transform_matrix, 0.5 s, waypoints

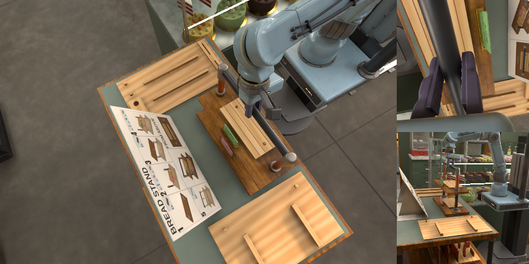R 589 180 310, 13 31 -94, 99 3 14, 20. Base. Camera 798 332 853, -11 -30 -95, -87 48 -5
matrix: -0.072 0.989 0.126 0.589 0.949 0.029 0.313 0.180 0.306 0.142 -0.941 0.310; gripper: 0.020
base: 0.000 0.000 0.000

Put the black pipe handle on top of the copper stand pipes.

matrix: -0.070 0.990 0.126 0.589 0.949 0.027 0.313 0.180 0.306 0.142 -0.941 0.305; gripper: 0.000
